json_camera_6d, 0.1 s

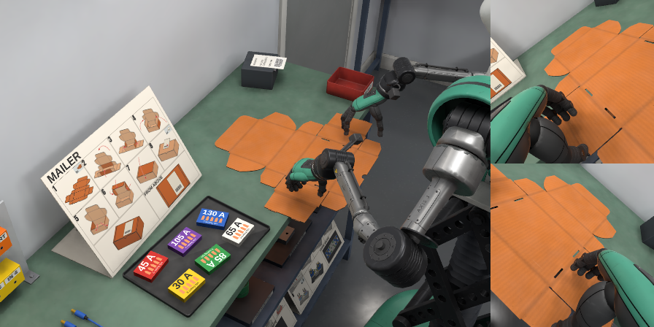R 353 -96 1818, 6 85 52, -96 -9 26, 84, tips 15 -3 124, 21 96 126, 4 96 126, -13 97 122, -28 97 106. L 177 64 1628, 14 65 75, 73 44 -52, 45, tips 15 -17 125, 21 -77 125, 4 -77 125, -12 -77 122, -28 -79 109. Base. Camera 2043, -1 -76 -65
{"right": {"position": [0.353, -0.096, 1.818], "rotation": [-0.263, 0.517, -0.814, -0.963, -0.087, 0.255], "gripper": 0.084, "thumb": [0.015, -0.003, 0.124], "index": [0.021, 0.096, 0.126], "middle": [0.004, 0.096, 0.126], "ring": [-0.013, 0.097, 0.122], "little": [-0.028, 0.097, 0.106]}, "left": {"position": [0.177, 0.064, 1.628], "rotation": [0.670, -0.617, 0.412, 0.729, 0.443, -0.522], "gripper": 0.045, "thumb": [0.015, -0.017, 0.125], "index": [0.021, -0.077, 0.125], "middle": [0.004, -0.077, 0.125], "ring": [-0.012, -0.077, 0.122], "little": [-0.028, -0.079, 0.109]}, "base": [0.000, 0.000, 0.000]}

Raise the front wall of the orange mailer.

{"right": {"position": [0.326, -0.093, 1.815], "rotation": [0.034, 0.556, -0.830, -0.998, 0.067, 0.004], "gripper": 0.084, "thumb": [0.015, -0.003, 0.125], "index": [0.021, 0.096, 0.126], "middle": [0.005, 0.095, 0.125], "ring": [-0.013, 0.097, 0.122], "little": [-0.028, 0.097, 0.105]}, "left": {"position": [0.204, 0.055, 1.639], "rotation": [0.712, -0.569, 0.411, 0.700, 0.533, -0.474], "gripper": 0.045, "thumb": [0.015, -0.017, 0.125], "index": [0.021, -0.077, 0.125], "middle": [0.004, -0.076, 0.125], "ring": [-0.012, -0.076, 0.122], "little": [-0.028, -0.079, 0.109]}, "base": [0.000, 0.000, 0.000]}
